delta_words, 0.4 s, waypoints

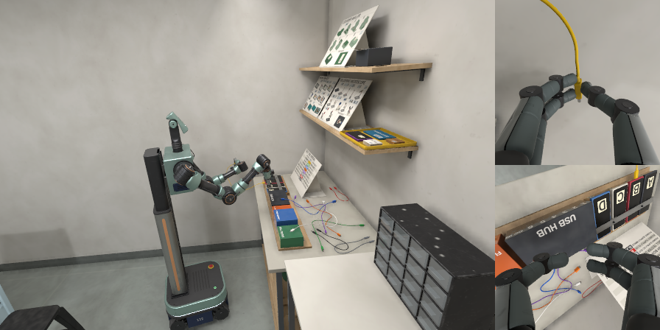R 105 769 1657, 20 86 46, 16 -50 85, 21, tips 0 -19 129, 12 19 131, -12 19 131. L -170 800 2173, -31 21 93, -23 -96 14, 3, tips 0 12 145, 12 -9 147, -12 -8 146. Base. Camera 1800, -3 35 93, 100 8 0

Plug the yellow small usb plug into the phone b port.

R away 1 close 1t500500500i500500500m500500500 L down 1 away 1 tipaway 0 close 3t500486494i500511495m500511495 B500497495
